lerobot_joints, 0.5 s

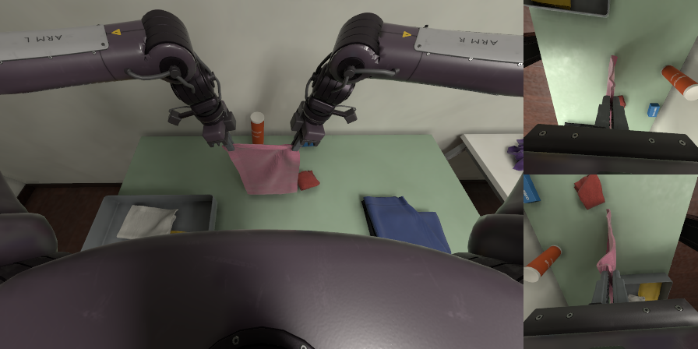R joints 108 41 -105 111 -71 15 70, 450 -104 409, 0 20 -98, -100 -3 0, 6. L joints 109 40 -104 113 -71 15 76, 444 95 416, 1 -20 -98, 100 4 0, 3. Torso joints 931. Base. Head 0 62. Camera 122 0 843, 47 0 -89, 0 -100 0
{"right_j1.pos": 108.1, "right_j2.pos": 40.9, "right_j3.pos": -105.1, "right_j4.pos": 111.0, "right_j5.pos": -71.3, "right_j6.pos": 15.4, "right_j7.pos": 69.6, "right_grip.pos": 5, "left_j1.pos": 108.7, "left_j2.pos": 40.4, "left_j3.pos": -104.1, "left_j4.pos": 112.6, "left_j5.pos": -71.3, "left_j6.pos": 15.0, "left_j7.pos": 76.0, "left_grip.pos": 3, "t1.pos": 931.1, "forward.pos": 0.0, "left.pos": 0.0, "turn_left.pos": 0.0, "pan.pos": 0.0, "tilt.pos": 62.0}

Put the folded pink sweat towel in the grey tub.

{"right_j1.pos": 110.3, "right_j2.pos": 41.3, "right_j3.pos": -105.5, "right_j4.pos": 111.3, "right_j5.pos": -70.9, "right_j6.pos": 17.1, "right_j7.pos": 71.3, "right_grip.pos": 4, "left_j1.pos": 109.9, "left_j2.pos": 40.6, "left_j3.pos": -103.6, "left_j4.pos": 110.9, "left_j5.pos": -72.1, "left_j6.pos": 17.6, "left_j7.pos": 72.9, "left_grip.pos": 0, "t1.pos": 930.5, "forward.pos": 0.0, "left.pos": 0.0, "turn_left.pos": 0.0, "pan.pos": 0.0, "tilt.pos": 62.0}
